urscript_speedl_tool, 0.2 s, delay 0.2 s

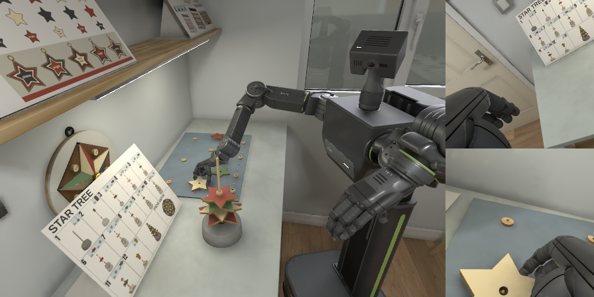R -125 680 920, -23 91 -34, -83 0 55, 33, tips 12 7 104, 12 70 105, 5 37 57, -8 34 51, -18 33 46. L 223 359 345, 0 100 0, 99 0 15, 81, tips 13 10 103, 18 -89 104, 3 -90 105, -11 -90 102, -24 -88 86. Base. Camera 704, -2 49 87, 100 5 0

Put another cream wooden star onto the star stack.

speedl(in_tool([0.083, -0.021, -0.141, 0.07, 0.00, -0.16]), a=5) # right
rq_move(196) # right
set_thumb([0.000, 0.000, 0.000]) # right
set_index([0.000, 0.000, 0.000]) # right
set_middle([0.000, 0.000, -0.008]) # right
set_ring([0.000, -0.001, -0.009]) # right
set_little([0.000, 0.005, -0.005]) # right
speedl(in_tool([0.000, 0.000, 0.000, 0.00, 0.00, 0.00]), a=5) # left
rq_move(0) # left
set_thumb([0.000, 0.000, 0.000]) # left
set_index([0.000, 0.000, 0.000]) # left
set_middle([0.000, 0.000, 0.000]) # left
set_ring([0.000, 0.000, 0.000]) # left
set_little([0.000, 0.000, 0.000]) # left
set_base([0.000, 0.000, 0.00])
